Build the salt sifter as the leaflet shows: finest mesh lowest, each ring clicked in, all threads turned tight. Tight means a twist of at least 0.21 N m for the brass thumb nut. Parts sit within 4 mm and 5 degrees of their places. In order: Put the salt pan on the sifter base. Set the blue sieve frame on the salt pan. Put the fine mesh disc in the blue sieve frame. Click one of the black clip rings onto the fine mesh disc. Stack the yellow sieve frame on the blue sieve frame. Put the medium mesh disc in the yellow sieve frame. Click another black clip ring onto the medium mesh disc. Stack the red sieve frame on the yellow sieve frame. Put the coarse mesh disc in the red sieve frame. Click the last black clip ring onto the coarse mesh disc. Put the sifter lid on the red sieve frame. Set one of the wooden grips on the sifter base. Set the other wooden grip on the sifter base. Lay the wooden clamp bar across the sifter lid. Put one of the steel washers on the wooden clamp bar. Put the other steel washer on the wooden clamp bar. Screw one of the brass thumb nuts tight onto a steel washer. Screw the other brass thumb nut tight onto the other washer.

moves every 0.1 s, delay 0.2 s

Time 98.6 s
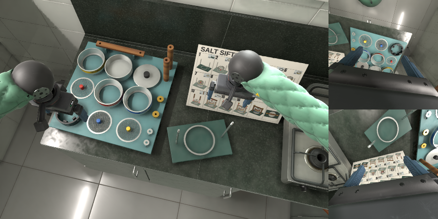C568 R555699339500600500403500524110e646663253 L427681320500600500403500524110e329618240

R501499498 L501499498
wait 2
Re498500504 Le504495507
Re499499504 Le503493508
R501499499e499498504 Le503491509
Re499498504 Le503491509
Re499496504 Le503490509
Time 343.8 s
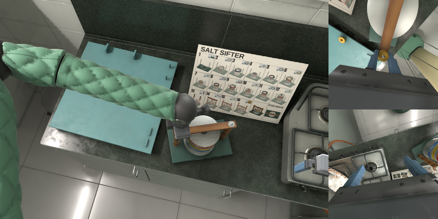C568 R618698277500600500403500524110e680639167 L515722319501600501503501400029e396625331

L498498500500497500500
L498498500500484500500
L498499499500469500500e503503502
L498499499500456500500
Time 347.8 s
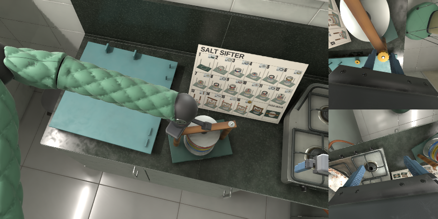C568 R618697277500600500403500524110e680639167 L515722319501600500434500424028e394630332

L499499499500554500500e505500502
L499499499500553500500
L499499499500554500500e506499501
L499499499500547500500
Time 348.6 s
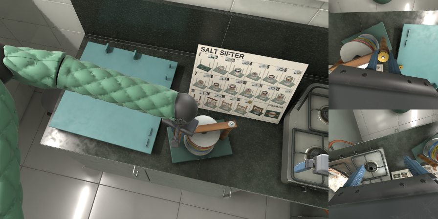C568 R618697277500600500403500524110e680639167 L515722319500600499416500554027e395629332

L500499499500528500500
L500499499500527500500
L500499499500527500500e506499501
L500499499500527500500
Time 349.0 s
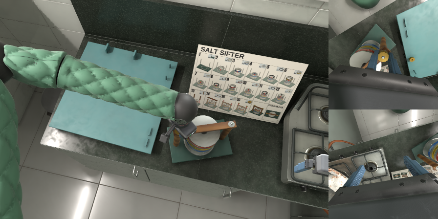C568 R618698277500600500403500524110e680638167 L515722319500600499445500584027e395629332

L500499499500527500500
L501499499500528500500
L501499498500528500500e506501502
L501499498500527500500
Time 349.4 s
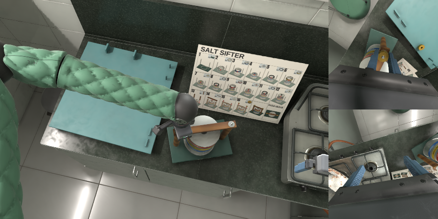C568 R618697277500600500403500524110e680639167 L514722319499600500483500599027e395628332

L501499498500527500500
L501499498500528500500
L500499498500528499500e503502501
L500499498500522499500
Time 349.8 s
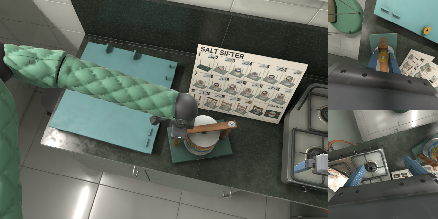C568 R618698277500600500403500524110e680639167 L514722319499600500523500597027e396628332

L500499498500515500500
L499499499500499500500
hold
hold
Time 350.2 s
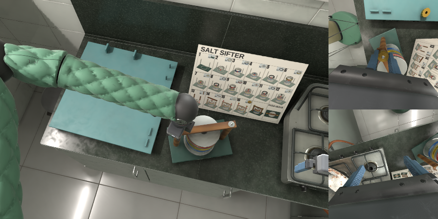C568 R618698277500600500403500524110e680638167 L515722319499600500548500588027e396627332

hold
hold
L499499499500504500500
L499499499500510500500
L498499499500514500500
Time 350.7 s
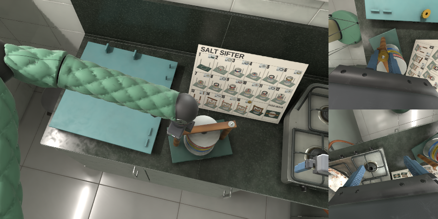C568 R618697277500600500403500524110e680638167 L515722319499600500546500589027e396627332

L498499499500515500500e504500501
L498499499500510500500
hold
hold
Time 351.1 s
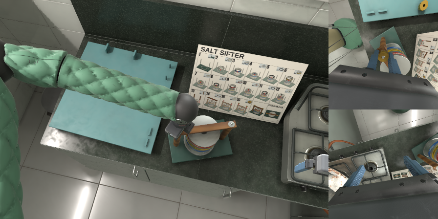C568 R618698277500600500403500524110e680638167 L515722319499600501559500581027e396627332

L498499499500502500513
hold
hold
hold
L499498499
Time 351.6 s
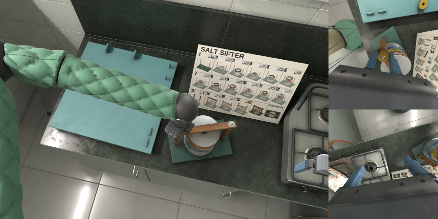C568 R618697277500600500403500524110e680638167 L514722319499600500560500580040e395627332

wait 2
L499499499
hold
L499498499
L499492499
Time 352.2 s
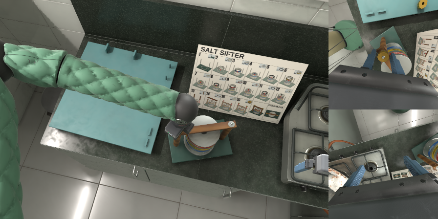C568 R618697277500600500403500524110e680638167 L514722319499600500561500579040e396627332

L498485500
L496477505500497499500
L494475512500493499500
L489483526500489500500e492495497
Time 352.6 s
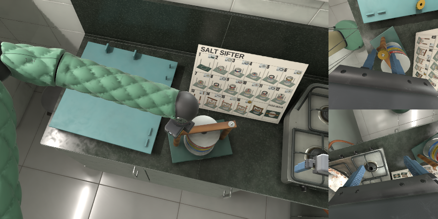C568 R618698277500600500403500524110e680638167 L514717320499600500560500580040e394624331

L485496537500486500508e489499497
L483509544500483500500
L482517546500482500500
L482521545500482499500
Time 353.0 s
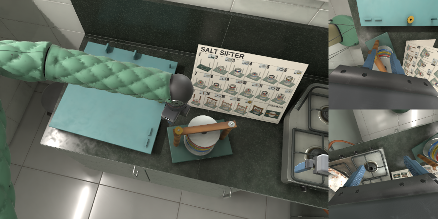C568 R618698277500600500403500524110e680638167 L509714335499600500542500591048e388623329

L483523542501482499500e497516501
L484528540501481500500e503518503
L486531537501482500500e507519504
L487537532501482500500
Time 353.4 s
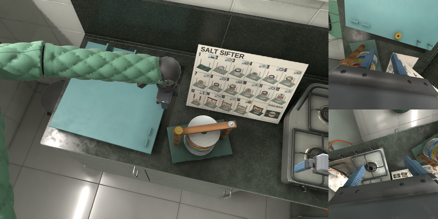C568 R618697277500600500403500524110e680638167 L502725354500600500516500599048e384630329

L489540527501482500500
L492537518500485499500
L495532509500488499500e510521504
L497523503501492500500
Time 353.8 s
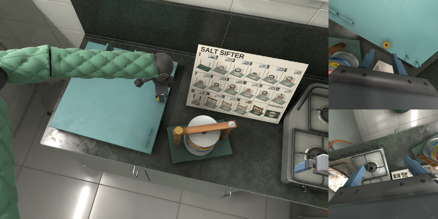C568 R618697277500600500403500524110e680638167 L498742366500600500490500600048e385640330

L498512500501496500500
L499505499
hold
hold
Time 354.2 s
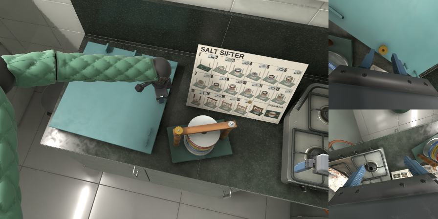C568 R618697277500600500403500524110e680638167 L497749367500600500482500598048e387643330

hold
hold
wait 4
L499504499500501500500
L499510499
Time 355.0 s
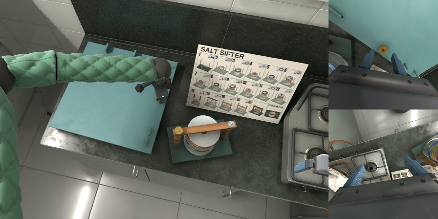C568 R618697277500600500403500524110e680638167 L498749367500600500482500598048e387643330

L499516499500501500500
L499518499
L499516498e511510503
L499509499e511507503
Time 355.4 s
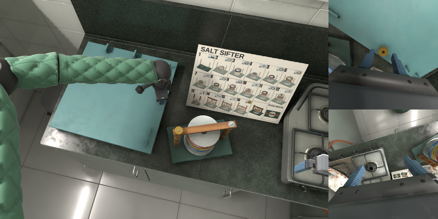C568 R618697277500600500403500524110e680638167 L498755367500600500484500599048e388647330

hold
L498500499
hold
L499499499500500500460
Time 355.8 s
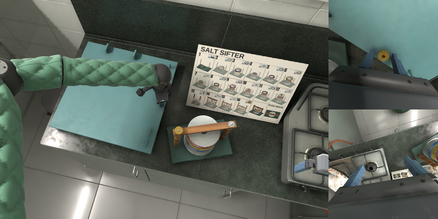C568 R618697277500600500403500524110e680638167 L498759367500600500484500599048e389648331

L499499499500500500460
L499499499500500500460
L499499499500500500460
hold
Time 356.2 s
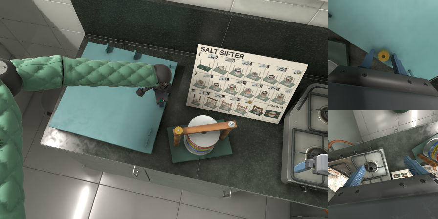C568 R618697277500600500403500524110e680638167 L498759367500600500484500599030e389648331

hold
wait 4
L499492499
L500483499500499500500
L506471495500495500500
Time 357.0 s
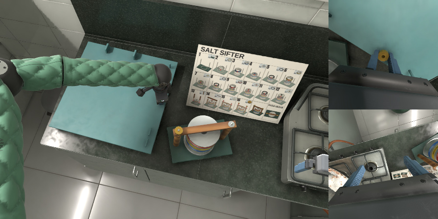C568 R618697277500600500403500524110e680638167 L498759367500600500484500599027e389648331

L515462490500490500500e511484504
L525460484500485500500e520484506
Re500497507 L532464480500483500500e525487507
L536469477500482500500e529488507
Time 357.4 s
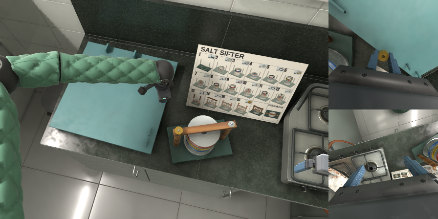C568 R618697277500600500403500524110e680638167 L503746364500600500473500596027e391640331

L538472476500482500500e532490507
L539472477500482500500e535493507
L540474476500482499500e536492506
L541476474500481499500e541494506
